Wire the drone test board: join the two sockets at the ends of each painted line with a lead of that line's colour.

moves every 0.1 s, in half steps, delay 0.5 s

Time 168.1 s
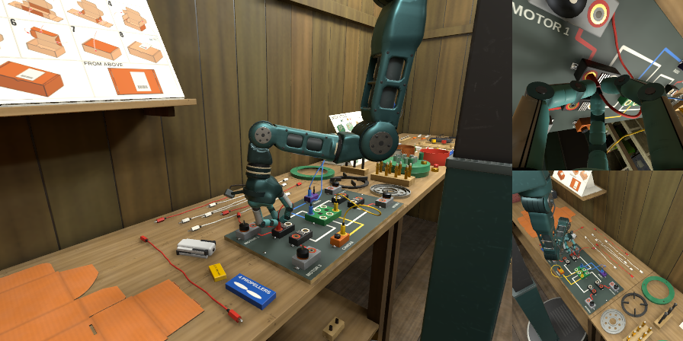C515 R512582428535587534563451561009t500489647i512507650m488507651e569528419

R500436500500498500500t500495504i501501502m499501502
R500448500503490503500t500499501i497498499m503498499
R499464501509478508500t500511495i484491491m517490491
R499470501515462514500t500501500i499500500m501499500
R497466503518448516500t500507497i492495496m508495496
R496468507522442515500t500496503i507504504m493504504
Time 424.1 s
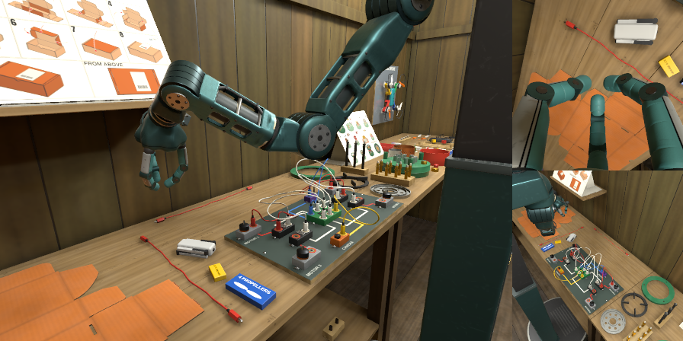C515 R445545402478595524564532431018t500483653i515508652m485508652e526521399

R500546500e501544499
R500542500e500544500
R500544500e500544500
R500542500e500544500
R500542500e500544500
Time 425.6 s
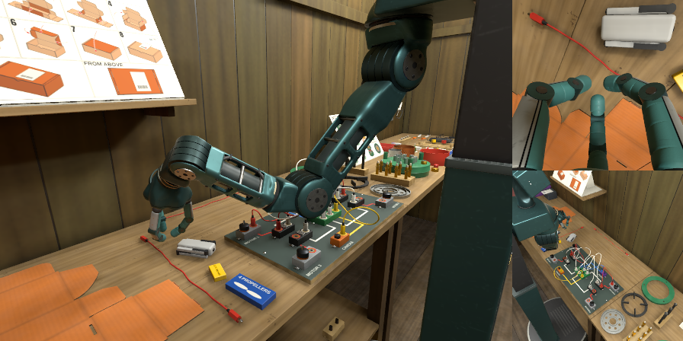C515 R445575402478595524564532431018t500483653i515508652m485508652e525553398

R465508538
R446512559
R431514572
R425514578
R428518575501500501500
R443520559
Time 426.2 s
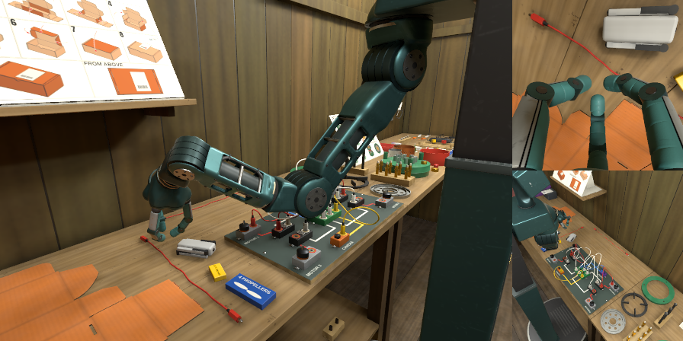C515 R444575404478595524564532431018t500483653i515508652m485508652e525553399

R461520540
R480514519
R493506507
hold
hold
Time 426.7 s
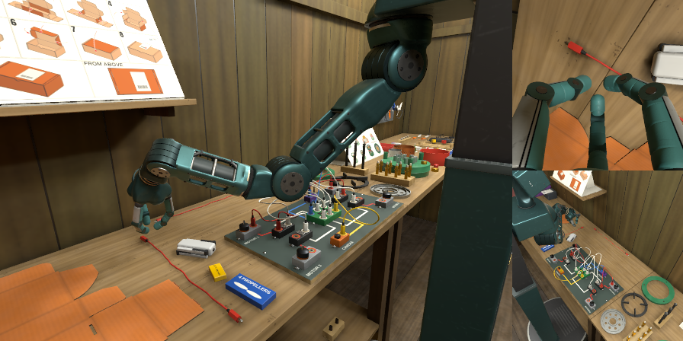C515 R427579421479595524564532430018t500483653i515508652m485508652e514545407

R494530516499492501500
R490560532499486501500
R493562529
R493538513500496500500
R497518503500498500500
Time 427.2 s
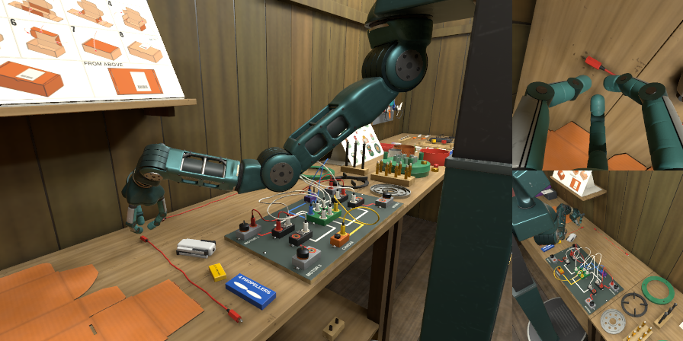C515 R422582427478594524564533431018t500483653i515508652m485508652e511541410

R499512501
R496508504
R493506507
R491508510
R491508510i498499500m502499500
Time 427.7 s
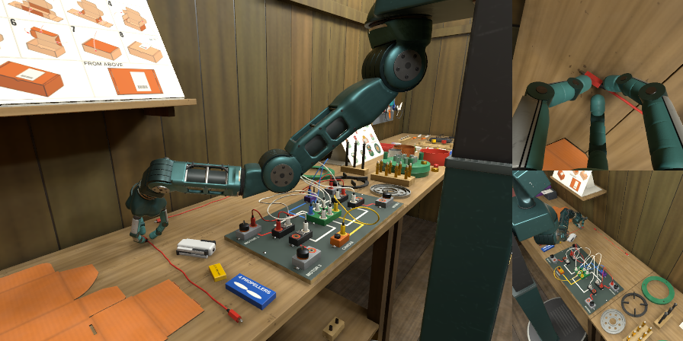C515 R420592431476595522568533435018t500483653i515508652m485508652e512543413

R493506507i496498500m504498500
R496506504i496498500
R496506504i501500500m504498500
R496506504t500512494i486492491m514492491
R499504504t500524486i471483478m528484478
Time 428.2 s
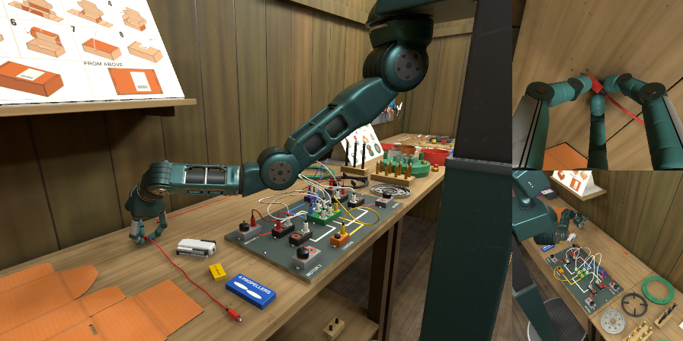C515 R419593432476594522569533435017t500483652i515508652m485508652e511541413

R500500503t500532478i462478464m536479464
R501496501t500529480i464479466m535480466
R503488500i465479467m534480468
R503478500t500526483m534480468
R500464500t500525483
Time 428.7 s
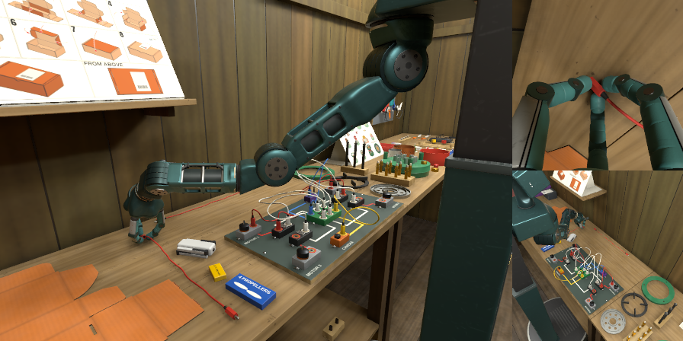C515 R417593433476594522569533435012t500484652i512507652m489506652e509539414

R500456500
R500454500
R500470500
hold
hold
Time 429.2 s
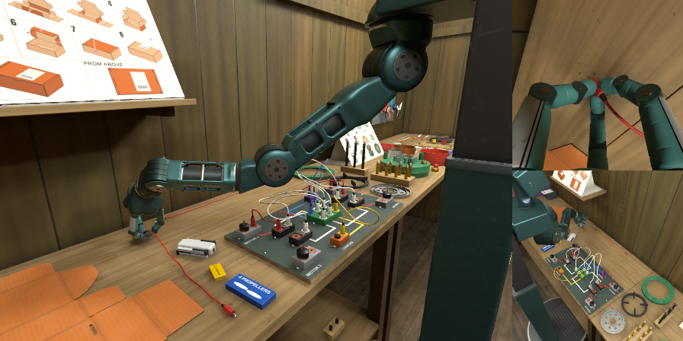C515 R417591434476595522569533435006t500490649i510506651m491505650e509540414

R500500500
hold
Rt500524484i464480466m535481467
R511498491501500501500
R523496478504500504500
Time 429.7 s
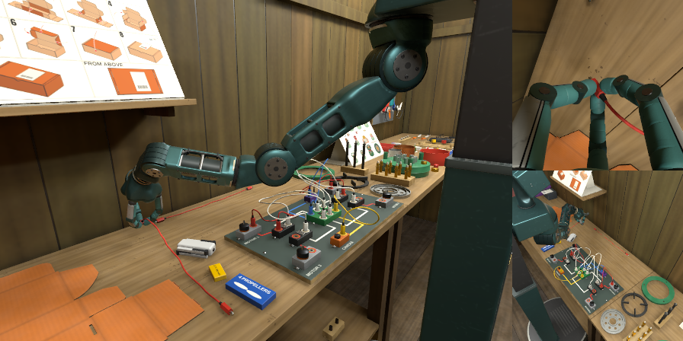C515 R417583434476595522569533435006t500489649i510506651m491505650e509539414

R544494459509500508500i464480466m535481467
R561490442512500511500i464480466m535481467
R572488431513500512500i464480466m535481467
R575486428513500512500i464480466m535481467
R576488429513500512500i464480466m536481467
R575488430513502512500i464480466m536482467
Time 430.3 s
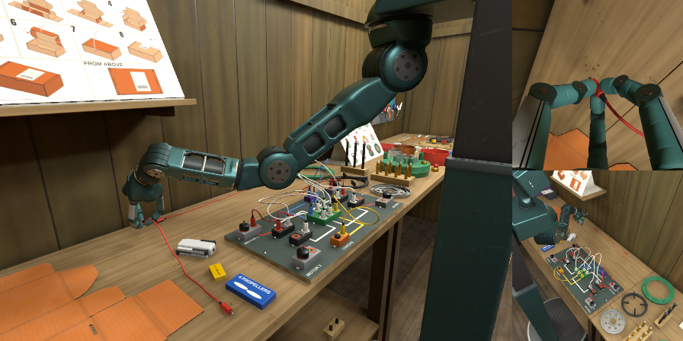C515 R419582432475594523568534435006t500489649i510506651m491505650e511542413

R563490441512502511500i463480466m536482467
R546492453509500508500i463480466m536482467
R527496473i463480466m536482467
Ri463480466m536482467
Ri463481466m536482467
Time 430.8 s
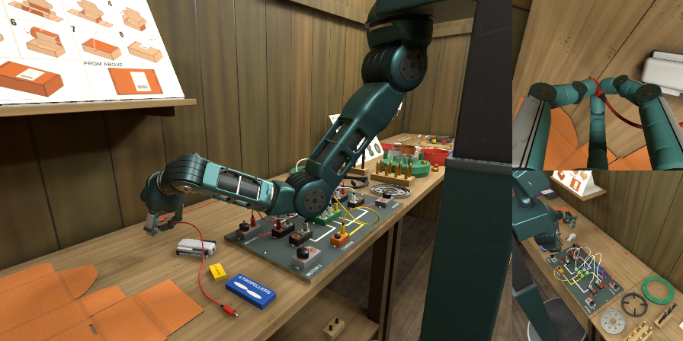C515 R437579416465588533564548440006t500489649i510506651m491505650e529557404

Rt500524485i463481466m536482467
Ri463481466m536482467
Ri463481465m536482466
R500492500t500524484i463481465m536482466e500492500
R500484500i463481465m536482467e500482500
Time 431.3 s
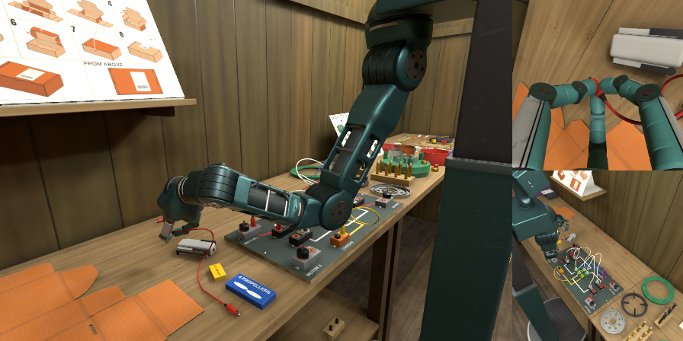C515 R447577406460583539560556443006t500489649i510506651m491505650e537561400

R500472500i463481465m536482467e500472500
R500464500i463481465m536483466e500464500
R500454500i463481465m536483466e499458499
R500446500i463481465m536483466e497454497
R500448500i463481465m536483467e499454499
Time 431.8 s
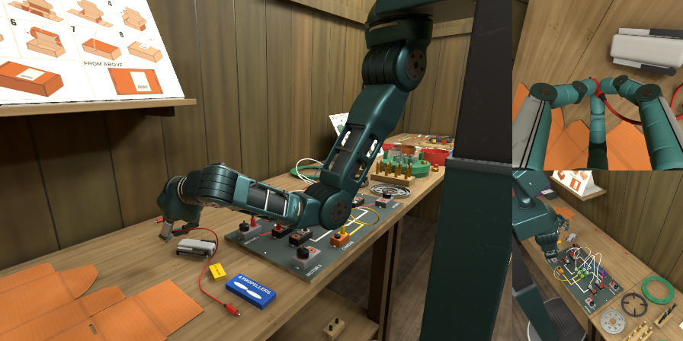C515 R447577406460583539561556443006t500489650i510506651m491505650e537561400

R500450500i463481465m536483467e499454499
R500458500i463481465m537483467e500456500
R500458500i463481465m537483467e500456500
R500458500i463481464m537483466e500456500
R501454501i463481464m537483466e500456500
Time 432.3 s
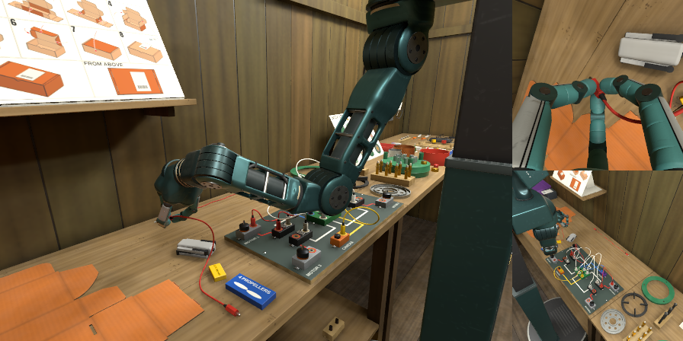C515 R447566406460583539561556443006t500489650i510506651m491505650e537551400

R501456501i462481464m537483466e500456500
R500456500i462481464m537483466e500456500
R500458500i462481464m537483466e500456500
R500456500t500523485i462481464m537483466e500456500
R500456500i462481464m537483466e500456500
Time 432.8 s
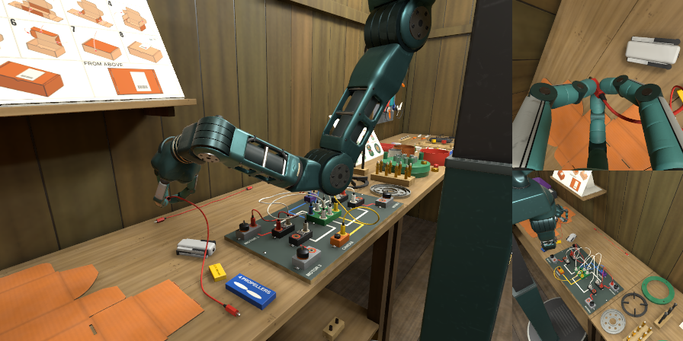C515 R447555406460583539561556443006t500489650i510506650m491505650e537540400

R500458500i462481464m537483466e500456500
R500458500i462481464m537483466e500456500
R500456500i462481464m537483466e500456500
R500454500i462481464m537483466e500456500
R500456500i462481464m537483466e500456500
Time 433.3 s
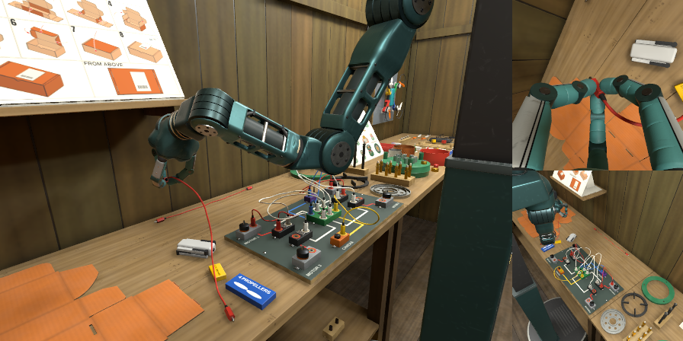C515 R447543406460583539561556443006t500489650i510506650m491505650e537529400

R500456500i462481464m537483466e500456500
R501458501i462481463m537483466e500456500
R501456501i462481463m537483466e500456500
R500458500i462481463m537483466e500456500
R500464500i462481463m537483466e503458500
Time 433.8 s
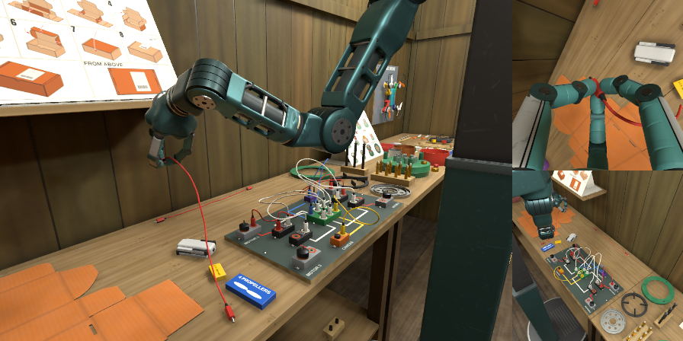C515 R447532406460583539561556443006t500489650i510506650m491505650e537517400

R500474500i462481463m537483466e504464501
R500484500i462481463m537483466e503478500
Ri462481463m537484466
Ri462481463m537484466
Rt500522486i462481463m537484466
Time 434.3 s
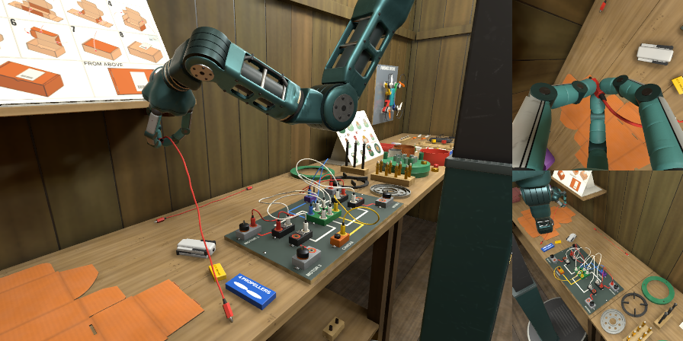C515 R447521406460583539561556443006t500489650i510506650m491505650e537506400

Ri461481463m537484466
Ri461481463m537484466
Ri461481463m538484466
R506500503496502504500i461481463m538484466
R514502505490504507500i461481463m538484466
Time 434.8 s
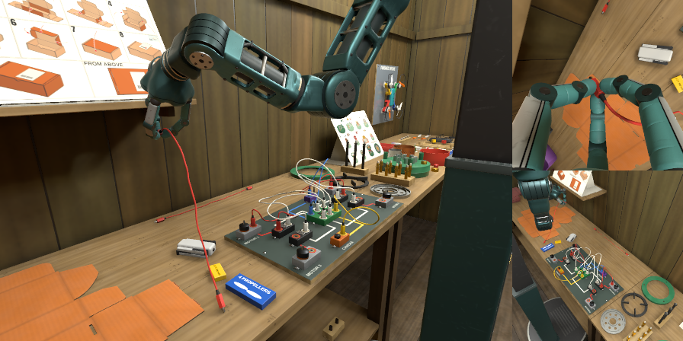C515 R447517406460583539561556443006t500489650i510506650m491505650e537501400

R526506507482508511500i461481462m538484465
R534508507472510515500i461481462m538484465
R540512507468512517500i461481462m538484465
R541512508467512515500i461481462m538484465
R541512508467514515500i461481462m538484465
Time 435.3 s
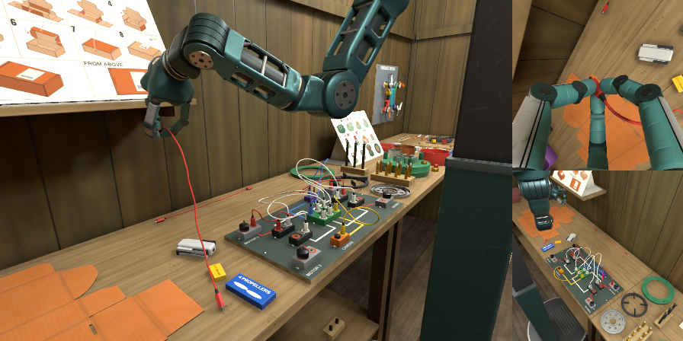C515 R447517406459583538560556443006t500489650i510506650m491505650e537501400

R541514508467514515500i461481462m538484465
R543514510467514513500i461481462m538484465
R543514510467514513500i461481462m538484465
R543514510467514513500i461481461m538484465
R546514510466514510500i461481461m538484465
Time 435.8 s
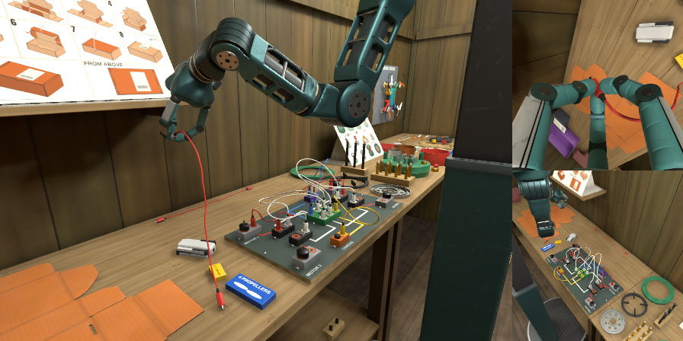C515 R455520407451584523547547426006t500489650i510506650m491505650e547507405

R546514510465516508500i461481461m538484465
R547516508466518507500i461481462m538484465
R547516508466518507500i461481462m538484465
R548514509468518506500t500521487i461481462m538484465
R548514509469520504500i461481462m538484465
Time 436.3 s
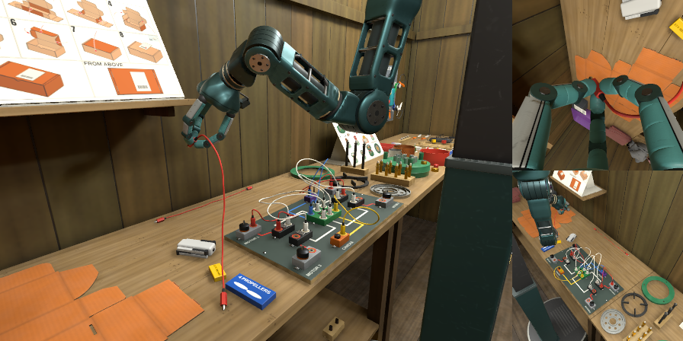C515 R466523409442581504532527409006t500489650i510506650m491505650e560511412

R547516508468522503500i461481462m538484465
R547516508468522503500i461481462m538484465
R548516509469522501500i461481462m538484465
R548516509469524498500i461481461m538484465
R548516509469524498500i461481461m538484465
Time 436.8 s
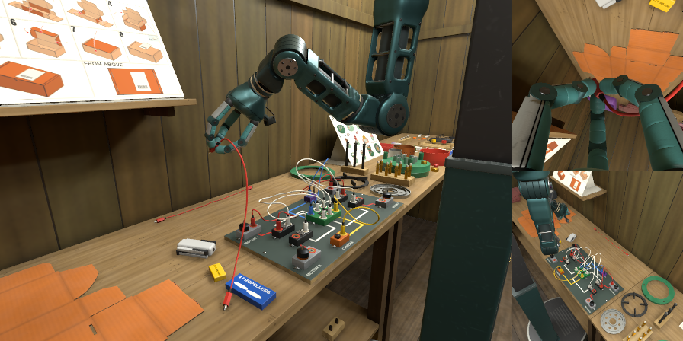C515 R478527411436576489517500401006t500489650i510506650m491505650e573513418

R548516507472524498500i461481462m538484465
R550516508473526497500i461482462m538484465
R548514507472528495500i461482462m538484465
R548516507473528494500i461481461m538484465
R547516508473528494500i461481461m538484465
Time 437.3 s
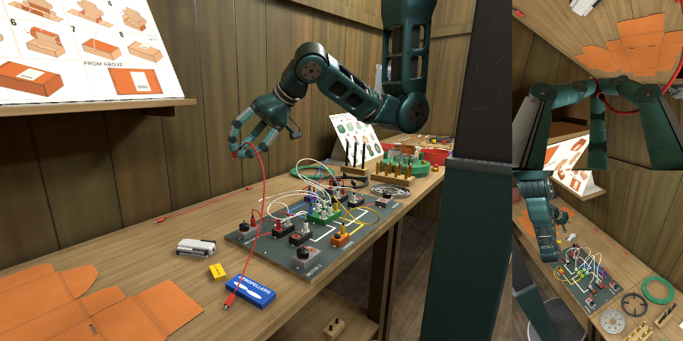C515 R490531413432571482497472404006t500489650i510506650m491505650e587513422

R547516508476528494500i461482462m538484465
R543514507477528490500i461482462m538484465
R538514506480528484500i461482461m538484464
R531514504481528482500i461482461m538484464
R527514503482530484500i461482462m538484465
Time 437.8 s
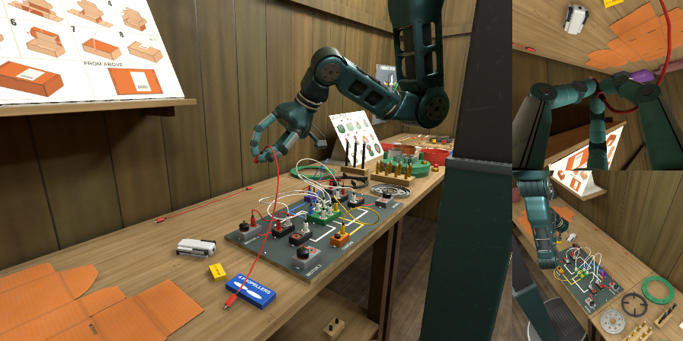C515 R503535415429568481474450417006t500489650i510506650m491505650e599510424

R519514504482530487500i461482463m538484465
R509514502481532491500i461482463m538484465
R503518503481532494500i461482462m538485464
R501526501481534494500i461482462m538485464
R506536500483534492500i461482463m538485465
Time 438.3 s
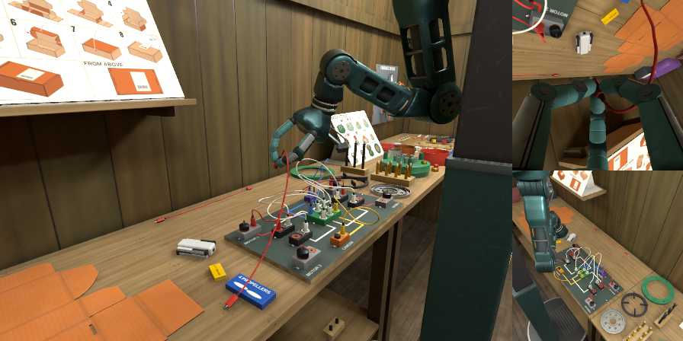C515 R513539416432571485450439438006t500489650i510506650m491505650e606508423

R510544501484534488500i461482463m538485465
R516550501484532485500i461482463m538485465
R518554501485532484500i461482463m538485465
R524560500488530481500i461482463m538485465
R528566502489530479500t501521488i461482463m539485465
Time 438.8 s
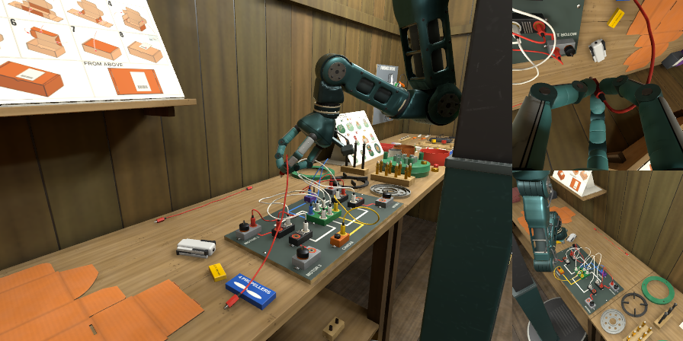C515 R516543417434575493431436466006t500489650i510506650m491505650e604509422

R523582502492524482500i461482463m539485465
R511598500497514486500i461482462m539485465
R503592500t500527480i465480467m535480467
R500572500
R500542500499500499500
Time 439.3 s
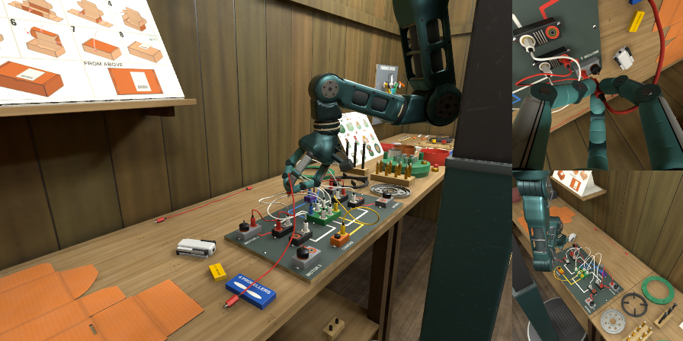C515 R521557418444583501417444496006t500489650i510506650m491505650e604509421

hold
R500502500
hold
hold
hold
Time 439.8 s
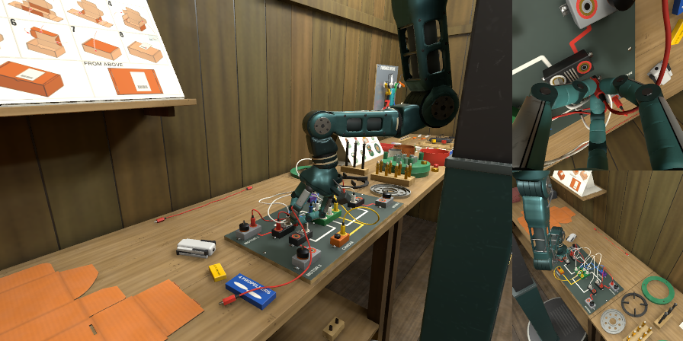C515 R524578418453588504412452508006t500490650i510506650m491505650e601510420

hold
hold
hold
hold
hold
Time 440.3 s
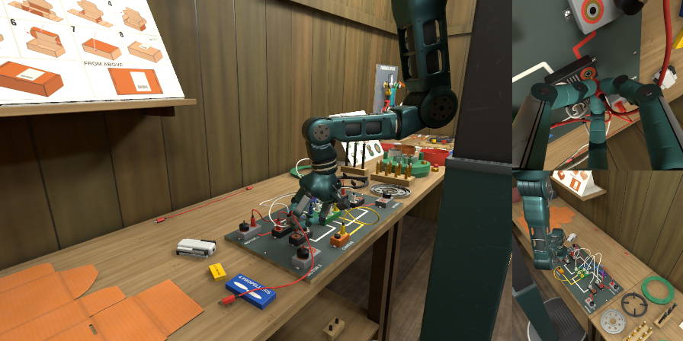C515 R524581418453588504412453509005t500490649i510506650m491505650e600510420

hold
hold
R500504500
R500508500500500497500
R500508500
